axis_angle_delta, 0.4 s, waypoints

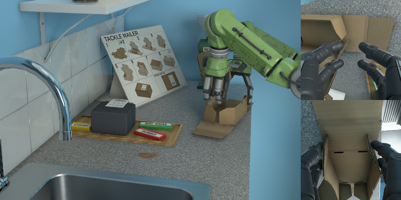R 446 -156 46, 2 30 -95, -100 6 0, 80, tips 19 -53 151, 18 44 152, -18 59 151, -18 -58 150. L 457 89 118, 6 -22 -97, 7 97 -21, 25, tips 19 21 147, 18 -21 147, -18 -21 147, -18 21 147. Base. Camera 121 1423 532, 37 -88 -30, -92 -40 1

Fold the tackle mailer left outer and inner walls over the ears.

right position: 0.0 0.0 -0.3; rotation: -0.89 0.44 0.11 0.2; gripper: 6.5; thumb: 0.0 0.4 0.0; index: 0.0 -0.4 0.0; middle: 0.0 -2.2 0.2; ring: 0.0 2.3 0.2
left position: -0.1 0.2 -2.6; rotation: 0.71 -0.66 0.24 3.2; gripper: 1.5; thumb: 0.0 -0.6 0.0; index: 0.0 0.6 0.0; middle: 0.0 0.7 0.0; ring: 0.0 -0.6 0.0
base: 0.0 0.0 0.0
